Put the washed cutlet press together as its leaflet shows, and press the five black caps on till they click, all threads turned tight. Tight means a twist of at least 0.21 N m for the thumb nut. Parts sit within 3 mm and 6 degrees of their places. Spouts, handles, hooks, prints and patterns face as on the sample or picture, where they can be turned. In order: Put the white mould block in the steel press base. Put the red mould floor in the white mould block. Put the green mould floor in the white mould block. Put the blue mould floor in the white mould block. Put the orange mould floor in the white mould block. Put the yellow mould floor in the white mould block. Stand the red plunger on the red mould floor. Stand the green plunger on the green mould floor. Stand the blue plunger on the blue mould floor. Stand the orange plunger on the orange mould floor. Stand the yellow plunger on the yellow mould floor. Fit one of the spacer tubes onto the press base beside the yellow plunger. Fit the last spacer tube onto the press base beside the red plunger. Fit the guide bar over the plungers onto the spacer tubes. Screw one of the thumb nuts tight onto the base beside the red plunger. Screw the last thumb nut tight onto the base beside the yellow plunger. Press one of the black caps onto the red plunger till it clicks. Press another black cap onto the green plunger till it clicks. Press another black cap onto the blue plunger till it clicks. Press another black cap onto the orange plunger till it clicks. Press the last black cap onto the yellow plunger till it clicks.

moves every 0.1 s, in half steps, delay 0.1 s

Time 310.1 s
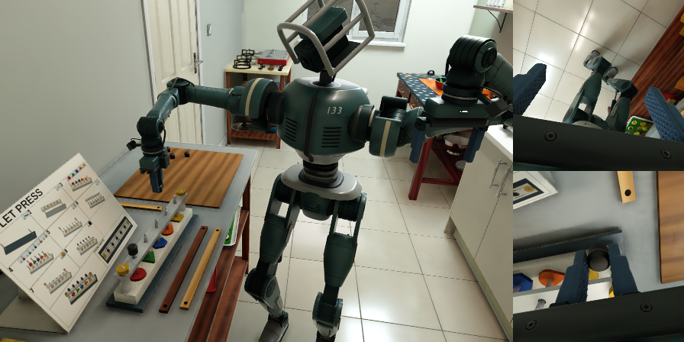C528 R424654502500600500519500598023e430600574 L603583424500600500400500493110e661562456

R511484390e484558387
R510484392500502500500
R510482392
R513486391
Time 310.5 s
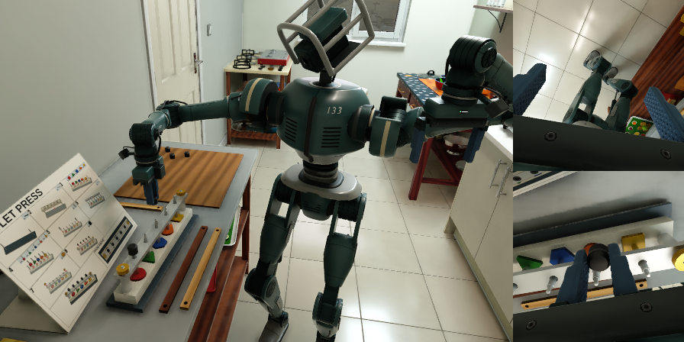C528 R426650479501600501520499598023e428611548 L603583424500600500400501493110e661562456

R511488390499500502500
R511490395
R509494403
R507504429
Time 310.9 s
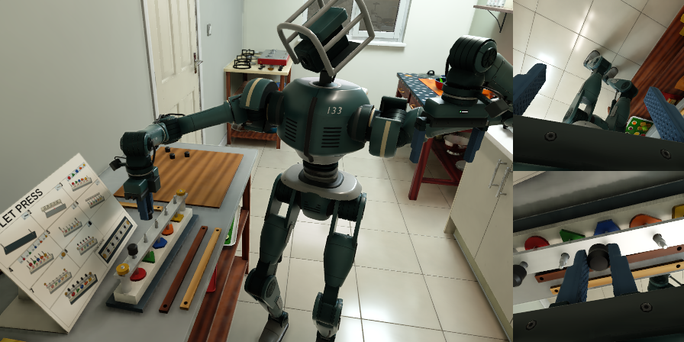C528 R429647455500600501520499598023e433612525 L603583424501600500400501493110e661562456

R503514456
R501512480
hold
hold
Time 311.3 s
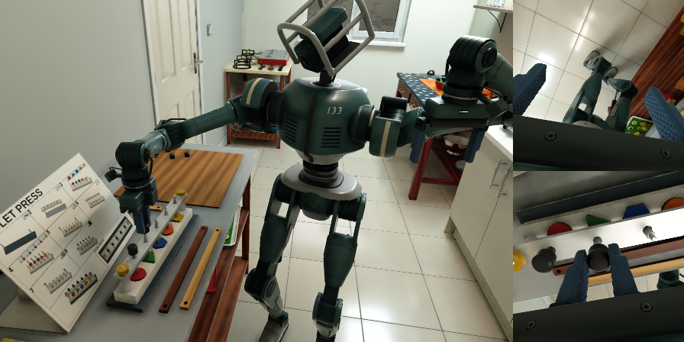C528 R430649447500600500520500598023e435612519 L603583424501600500400501493110e661562456

hold
R500502500
R500506500
R501508498
R501510498502500501500
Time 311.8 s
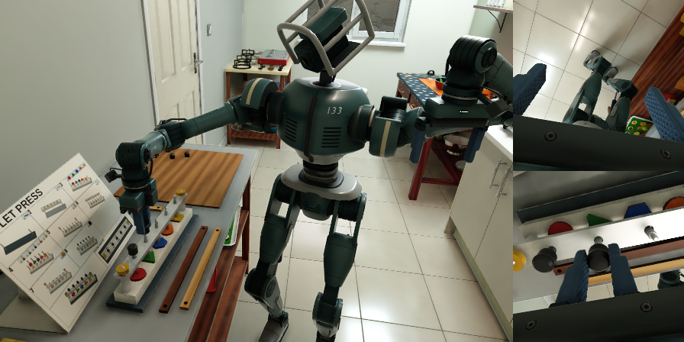C528 R430650447500600500520500598023e435612519 L603583424500600500400500493110e661562456

R500512500
R499512502
R499514502
R498510499
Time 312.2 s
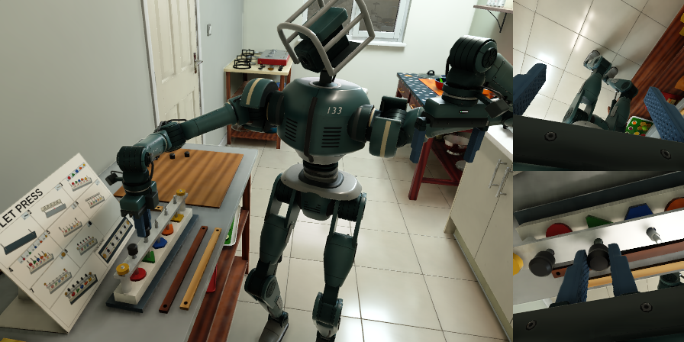C528 R430652447500600501520499598023e436613519 L603583424500600500400500493110e661562456

R500510500
R500510500
R500516500
R500520500
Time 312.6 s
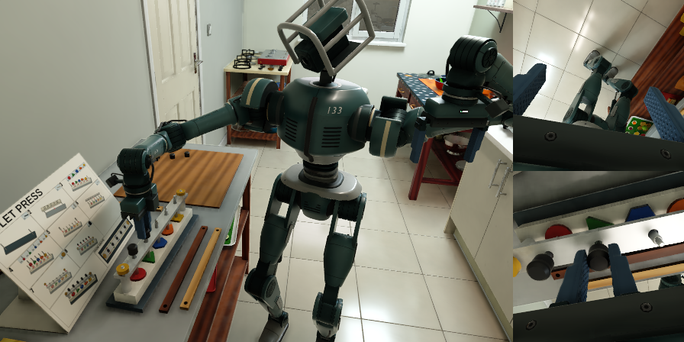C528 R430653447499600500520500598023e436613519 L603583424500600500400500493110e661562456

R499524502
R499528502
R499534502
R499538502
R496504498500500500500
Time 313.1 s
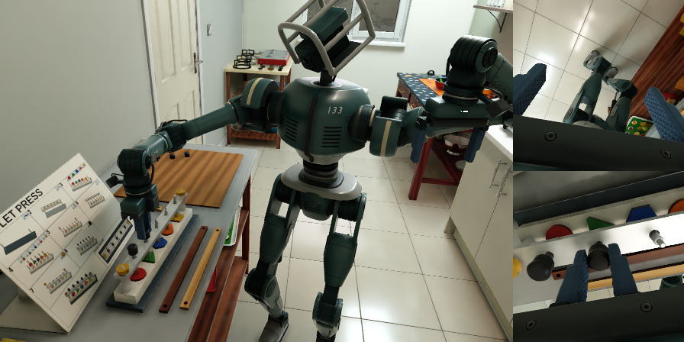C528 R429654446499600500520501598023e436614519 L603583424500600500400500493110e661562456

R498504499503500499500
R500504500
hold
hold
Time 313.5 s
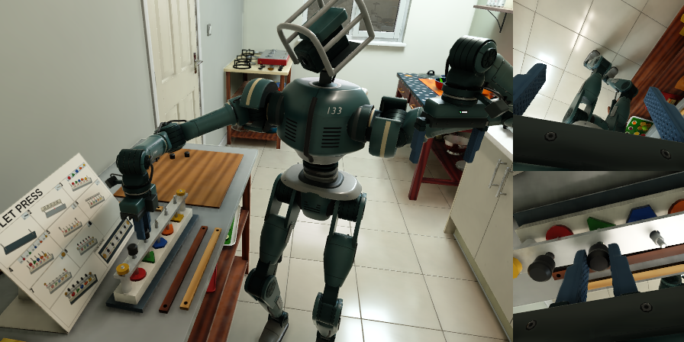C528 R429653446499600500520500598023e436613519 L603583424500600500400500493110e661562456

hold
R500500500500500500500
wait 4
R500502500500500500511
hold
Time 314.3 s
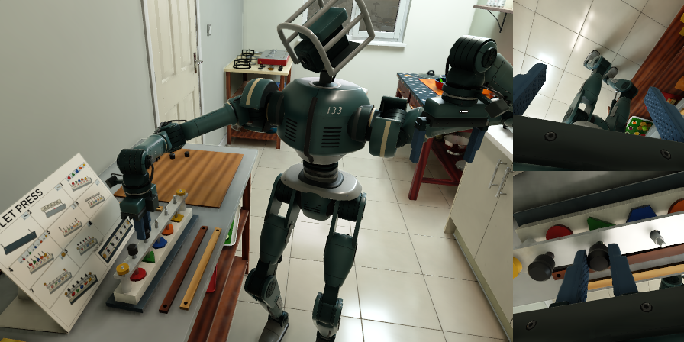C528 R429653446499600500520500598024e436613519 L603583424500600500400500493110e661562456

R501504503
hold
hold
hold
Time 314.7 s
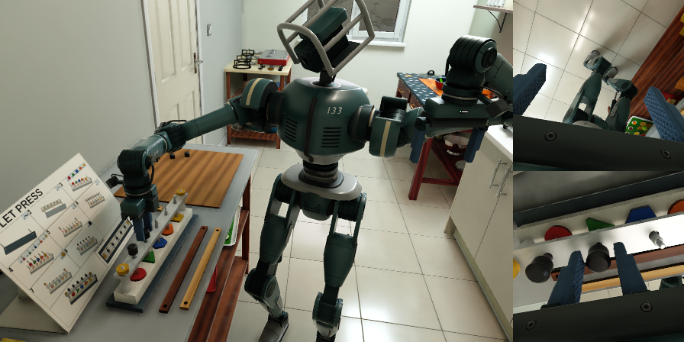C528 R429654447499600500520500598034e435614520 L603583424500600500400500493110e661562456

hold
hold
R501500498
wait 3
R500480500
R498462508500500500506
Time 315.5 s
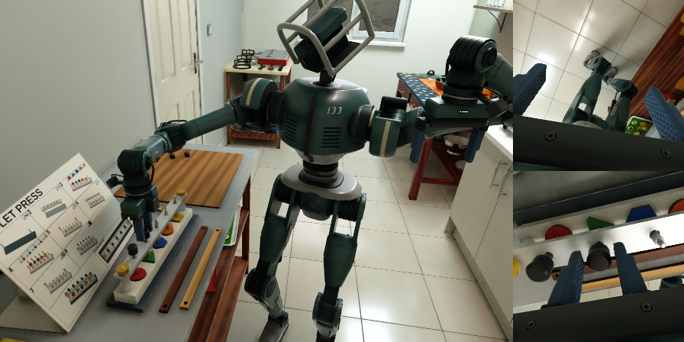C528 R430652447499600500520500598034e435613519 L603583424500600500400501493110e661562456

R494454536e481478531
R494460567e470474561
R490480590501500498500e468482585
R489504601
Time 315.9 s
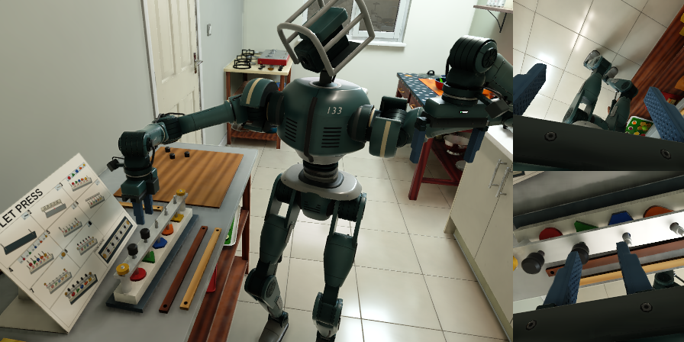C528 R428645459499600500520500598040e430609531 L603583424500600500400500493110e661562456

R487514604
R487516604
R487516604500498500500
R489516605
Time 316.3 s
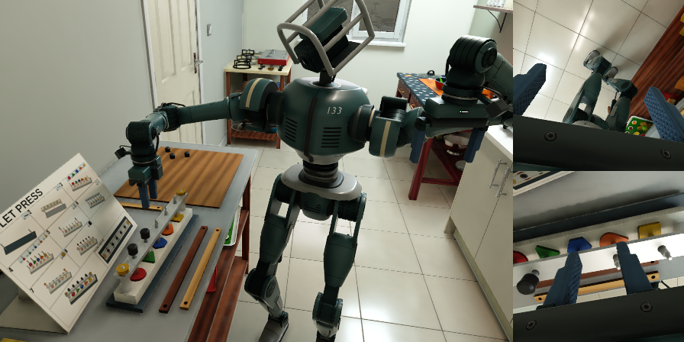C528 R426648482499600500519500598040e427606555 L603583424500600500400500493110e661562456

R490514604
R488514603501500498500
R487516604
R487516604
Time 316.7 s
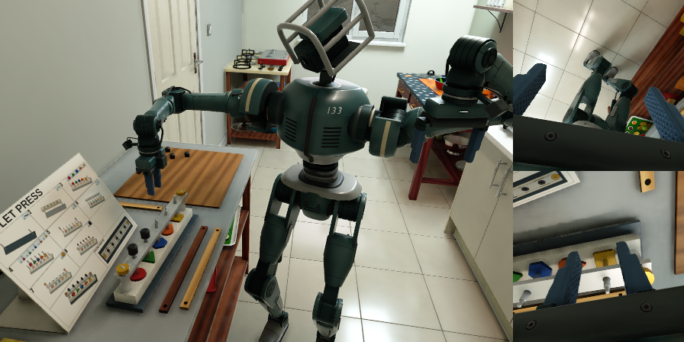C528 R423651505499600500519500598040e431595579 L603583424500600500400500493110e661562456

R488514603
R488514603
R487514604500498500500
R487516604
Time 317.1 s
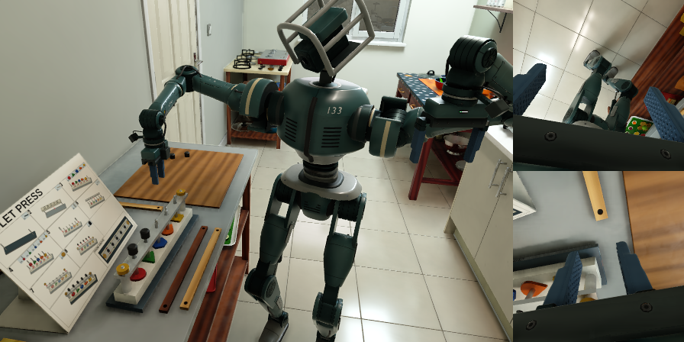C528 R421654527500600500518500598040e442580596 L603583424500600500400500493110e661562456

R487514604
R488514603e557462546
R488514603e555472541
R485516603e552476535
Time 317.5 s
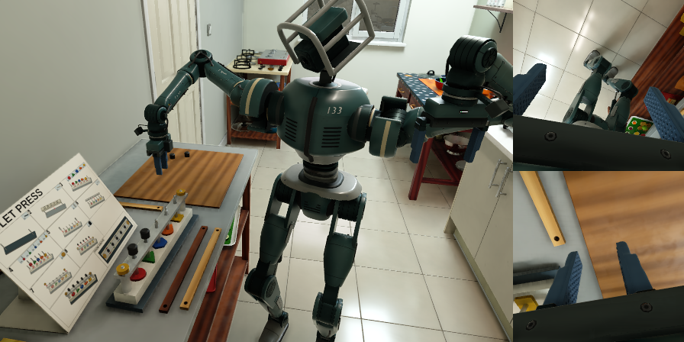C528 R418658550500600500518500598040e455570606 L603583424500600500400500493110e661562456

R485514603e548478528
R485514603e547486527
R487514604500498500500e543492525
R487514604e540498524
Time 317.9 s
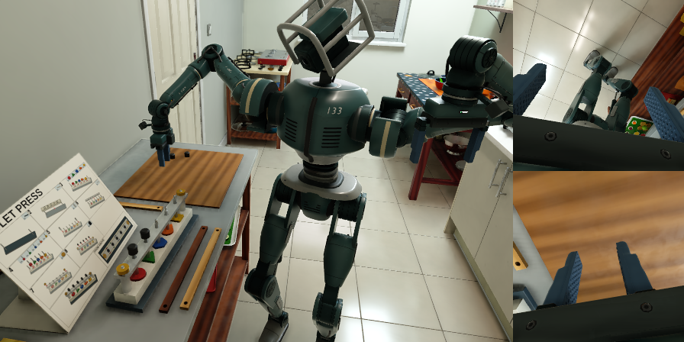C528 R416661573500600500517500599040e465567613 L603583424500600500400500493110e661562456

R487514604e534502521
R486514602502500501500e530508521
R488516603e525516520
R487516604502498501500
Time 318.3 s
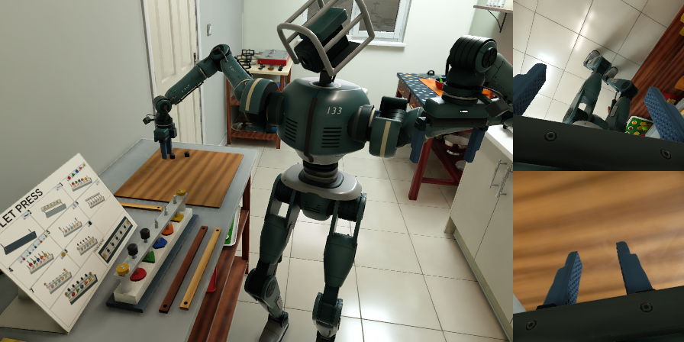C528 R413664595500600500517500599040e472569617 L603583424500600500400500493110e661562456

R487516604
R486516602
R486520597
R488522589
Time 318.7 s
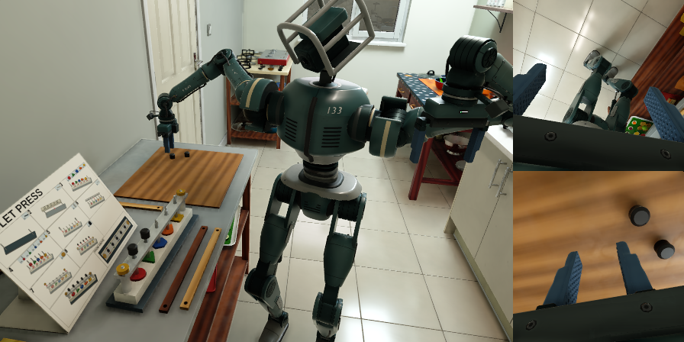C528 R411668618500600500516500599040e474574620 L603583424500600500400500493110e661562456

R493524564e500536509
R495524538
R496514516
hold
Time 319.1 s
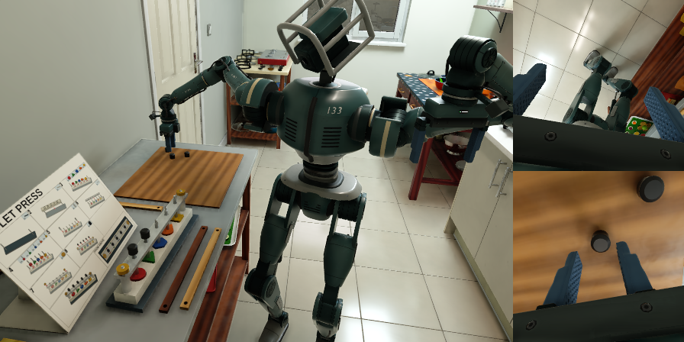C528 R409673628500600500516500599040e474580621 L603583424500600500400500493110e661562456

hold
hold
R503512499
R503524499
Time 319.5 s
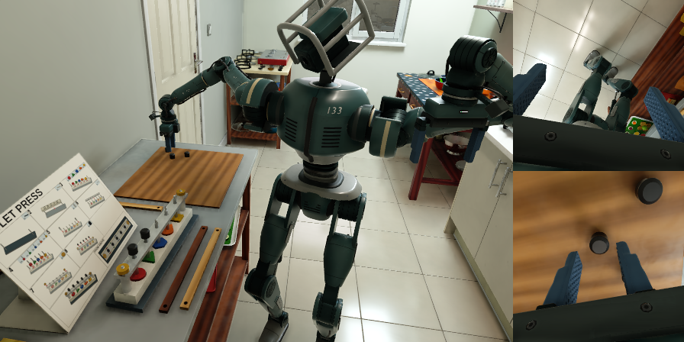C528 R410673627500600500516500599040e474580621 L603583424500600500400500493110e661562456

R503534499
R500538500
R499530502
R500520500
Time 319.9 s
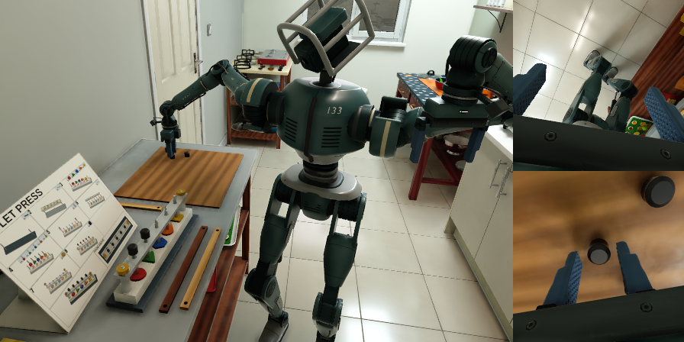C528 R410681628500600500516500599040e472584621 L603583424500600500400500493110e661562456

R501510498
hold
hold
R500500500500500500460
hold
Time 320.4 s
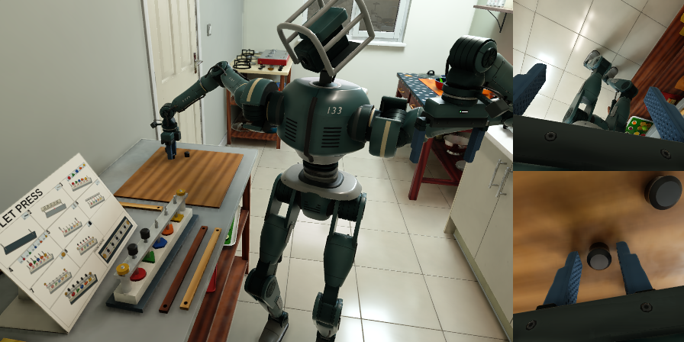C528 R410682627500600500516500599040e471585621 L603583424500600500400500493110e661562456

hold
hold
hold
hold
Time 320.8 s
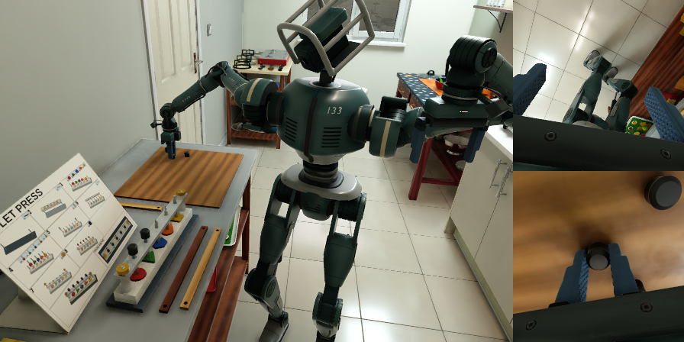C528 R410682627500600500516500599024e471585621 L603583424500600500400500493110e661562456

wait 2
R501480498
R501460489
R507450461
R511450429e515456497
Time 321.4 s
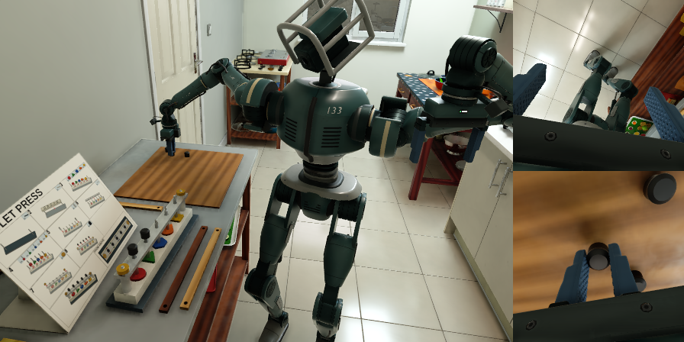C528 R410675624500600500516500599024e473579621 L603583424500600500400501493110e661562456

R515458408
R515468399
R516476395498502499500
R517480393e485476485
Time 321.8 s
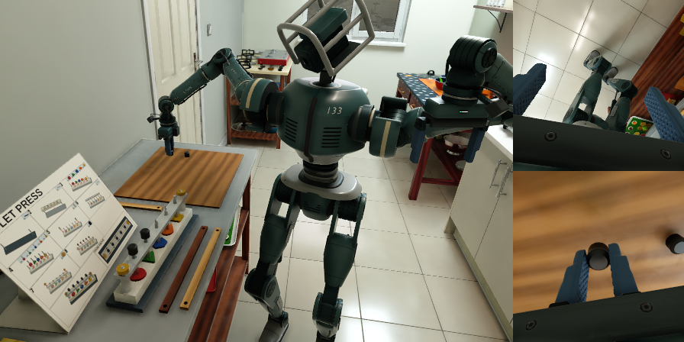C528 R413667602500600501517499599024e473570618 L603583424501600500400501493110e661562456

R517482391e480480482
R517484393e475488482
R517484393
R517484393498502499500
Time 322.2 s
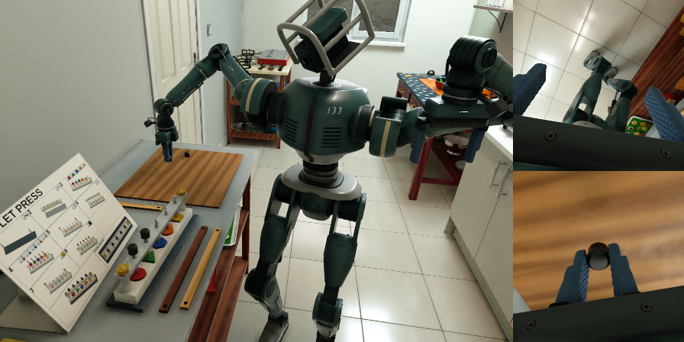C528 R417663579500600501517500599024e468566614 L603583424501600500400501493110e661562456

R517484393
R517484393
R517484393e452520472
R516484395e448530470
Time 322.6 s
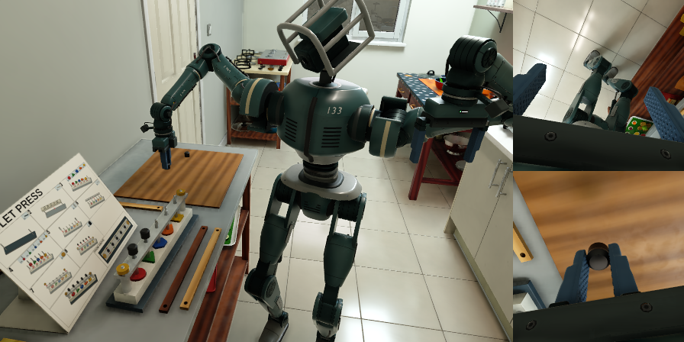C528 R420660555500600500517500598024e458568608 L603583424500600500400501493110e661562456

R516484395498502499500
R517484393
R517484393
R517484393
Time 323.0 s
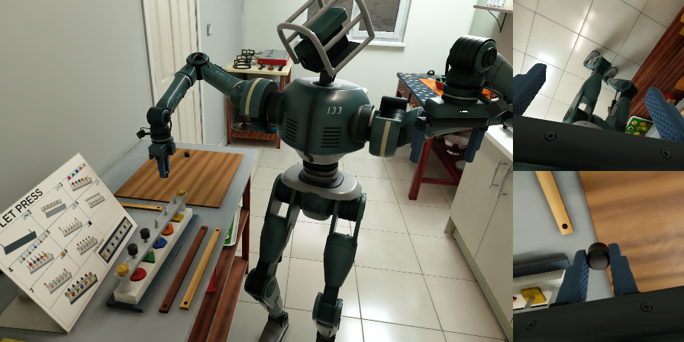C528 R423656532500600500518500598024e445576599 L603583424500600500400501493110e661562456

R517484393501502498500
R514484394
R515484392
R515482392
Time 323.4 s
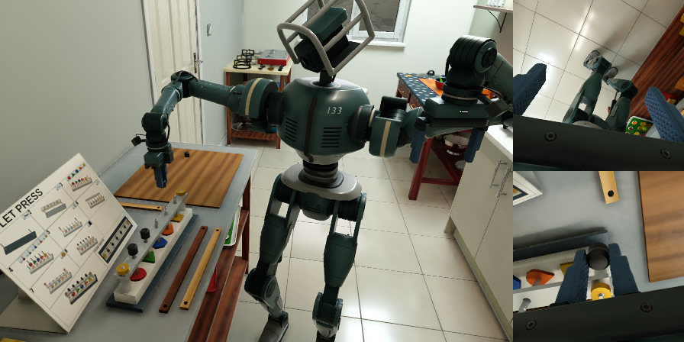C528 R427652509500600501519499598024e433592583 L603583424500600500400501493110e661562456

R517484393
R517484393
R515484392e487550384
R517486393e496536384
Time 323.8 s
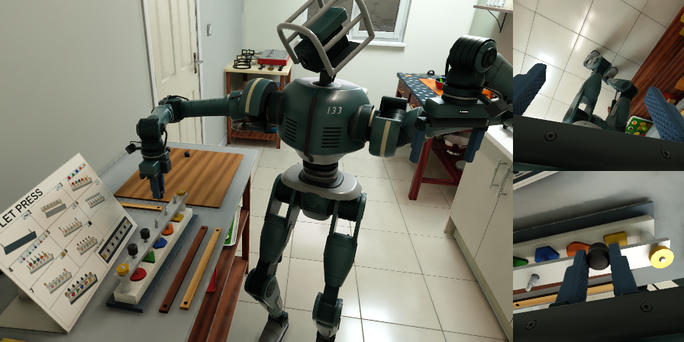C528 R430649485501600501520499598024e428608558 L603583424501600500400501493110e661562456

R516490395499500502500e504526391
R515496404
R511504429
R507512458
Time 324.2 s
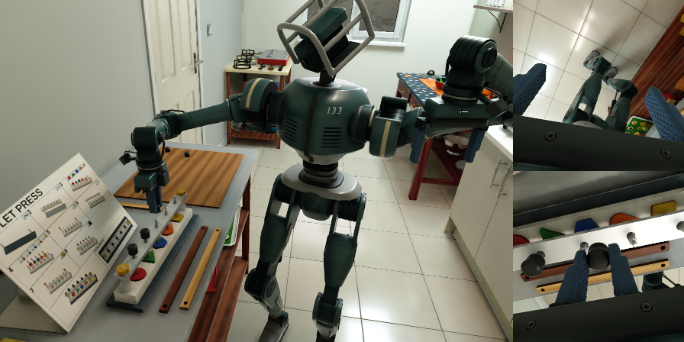C528 R433648465500600501520499598024e429612537 L603583423500600500400501493110e661562456

R503512481
hold
hold
hold
hold
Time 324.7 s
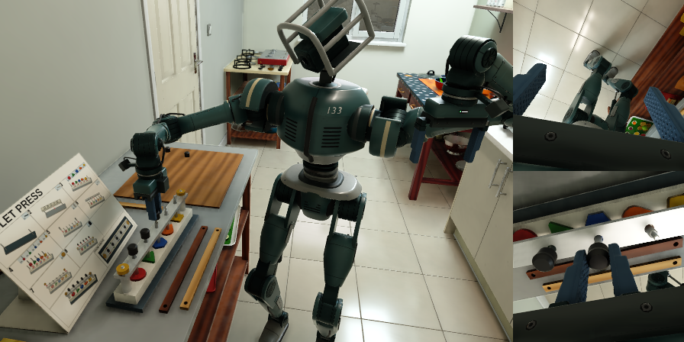C528 R433649463500600500520500598024e430613535 L603583424500600500400500493110e661562456

hold
R500504500
R499508497
R499510497502500501500
R501510498
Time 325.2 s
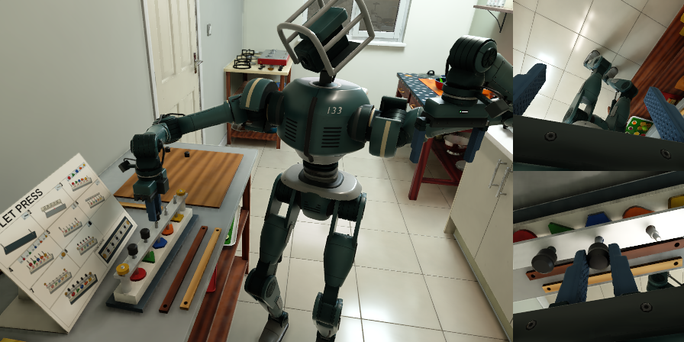C528 R433651462500600501520499598024e430613535 L603583424500600500400501493110e661562456

R501512498
R500512500
R500510500
R500510500
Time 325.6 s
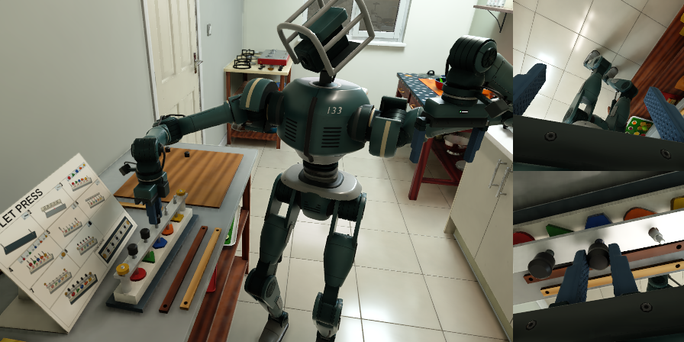C528 R433653462500600501520499598024e430614535 L603583424500600500400500493110e661562456

R500512500
R500516500
R500520500
R500526500
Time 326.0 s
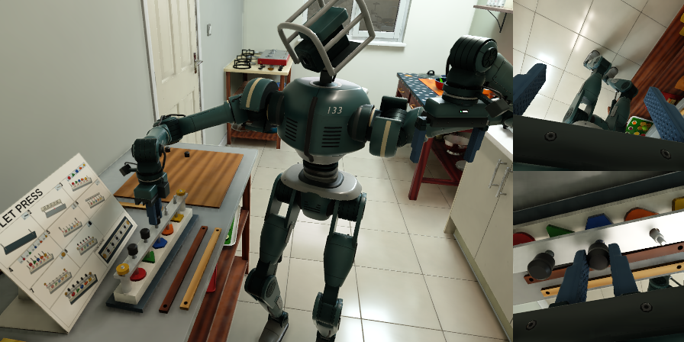C528 R433653462499600500520500598024e430614535 L603583424500600500400500493110e661562456

R500528500
R500532500
R500538500
R498504499
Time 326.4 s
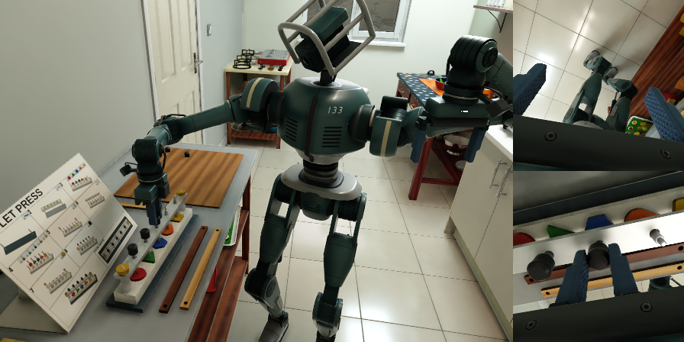C528 R433653462499600500520501598024e430614535 L603583424500600500400500493110e661562456

hold
hold
R501504498
hold
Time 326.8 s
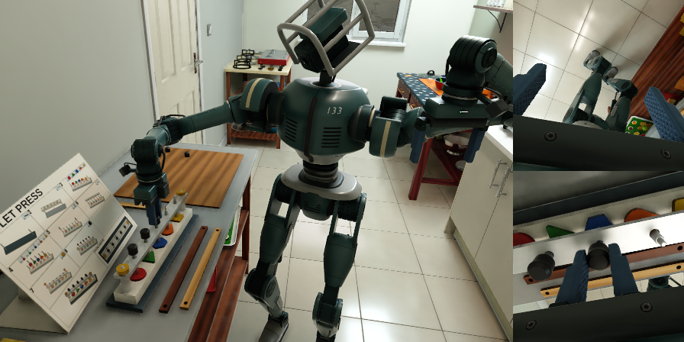C528 R433653462499600501520499598024e430614535 L603583424500600500400500493110e661562456

hold
R500500500
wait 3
R500502500500500500511
hold
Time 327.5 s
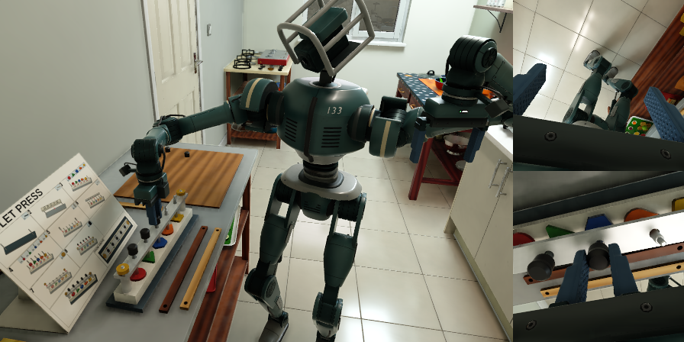C528 R433653462499600501520499598024e430614535 L603583424500600500400500493110e661562456

hold
R500502500
hold
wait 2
R501480503
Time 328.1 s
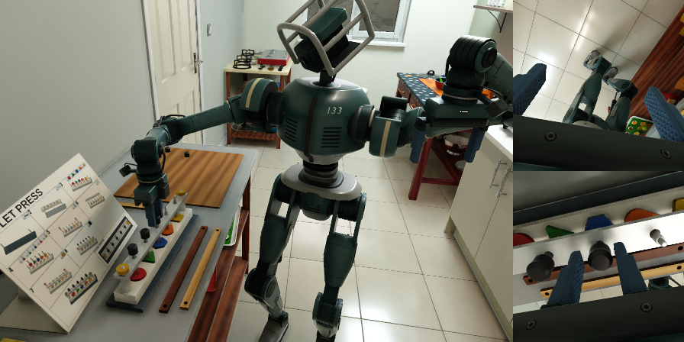C528 R433654462499600501520499598035e430614535 L603583424500600500400500493110e661562456

R501464512500500500506
R498460542
R496470575
R495486595
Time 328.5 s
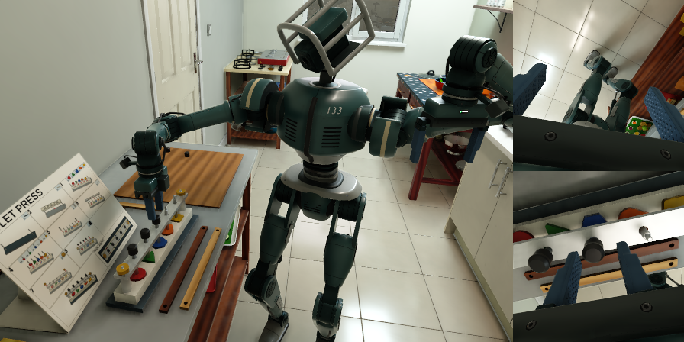C528 R433647469499600501520500598041e428611543 L603583423500600500400500493110e661562456

R495498602
R496508605501498498500
R494512604
R494514604
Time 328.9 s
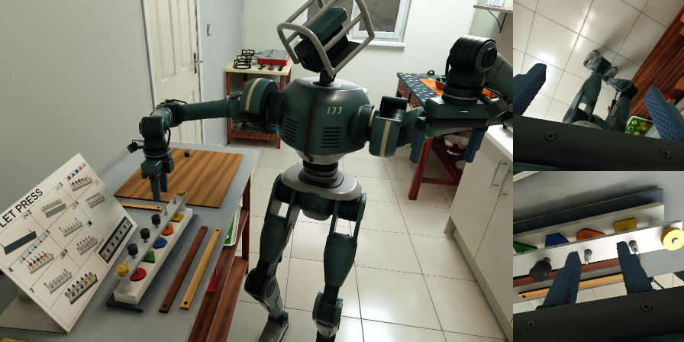C528 R432647491499600501519500598041e428603567 L603583424500600500400500493110e661562456

R494516604
R494516604
R494514604
R494516604e561414585
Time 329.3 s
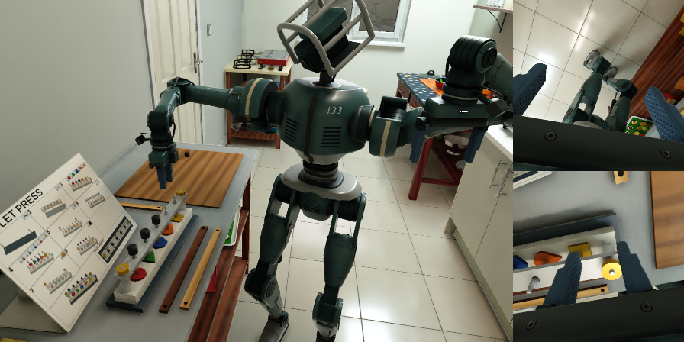C528 R431650513499600501519499598041e437585590 L603583424500600500400500493110e661562456

R493516605500500500500e569426575
R494514604e571436566
R494514604e572444557
R494516604500498500500e572454548
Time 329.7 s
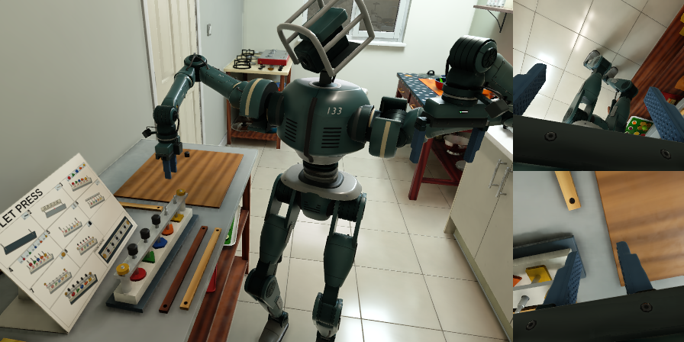C528 R430654536500600500518500598041e452570604 L603583424500600500400500493110e661562456

R493516603e570462542
R493516603e567470536
R493514603e563476531
R494514604e560484528
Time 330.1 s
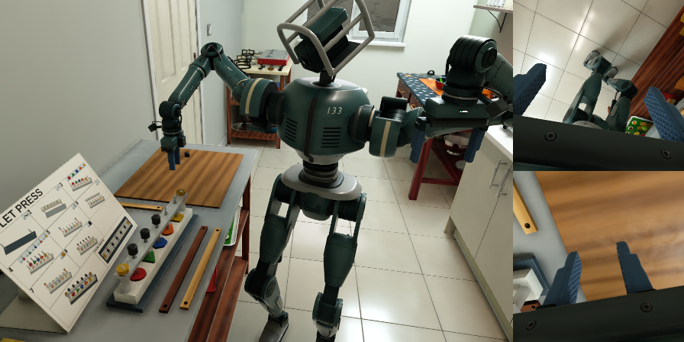C528 R429657559500600500518500598041e467564612 L603583424500600500400500493110e661562456

R494516604e557490526
R494516604e551498523
R493516605502498501500
R493516603
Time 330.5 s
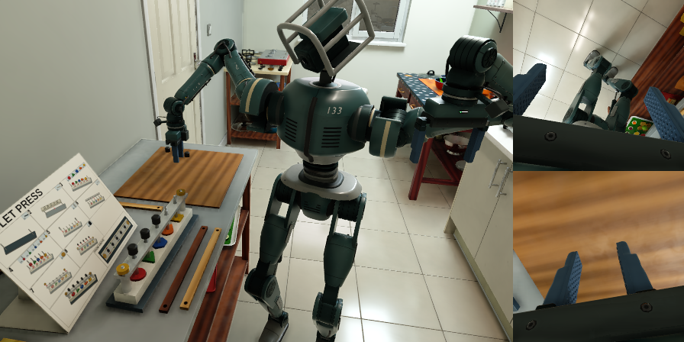C528 R428661582500600500517500598041e479563617 L603583424500600500400500493110e661562456

R493514603
R494514604
R494516604e511496501
R494518604500498500500e490484490
